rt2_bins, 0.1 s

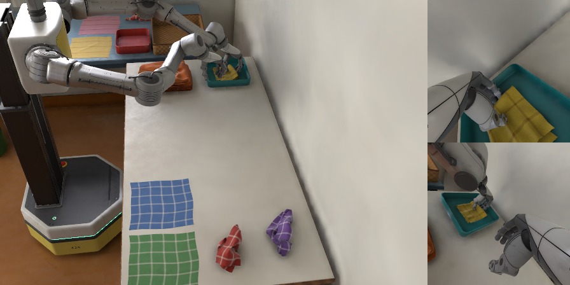R 751 17 145, 0 0 -100, 91 41 0, 46, tips 14 20 134, 25 82 135, 6 82 135, -11 82 131. L 887 223 30, -5 0 -100, -99 12 5, 31, tips 15 -27 134, 25 -74 135, 7 -74 135, -11 -74 131. Base. Camera 500 -1671 1288, 12 73 -68, 99 -14 2

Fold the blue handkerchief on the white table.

0 128 128 128 128 128 128 143 128 128 128 128 128 128 128 128 128 128 128 128 129 128 128 128 126 128 181 128 128 128 128 128 128 128 128 128 128 128 128 128 128 128
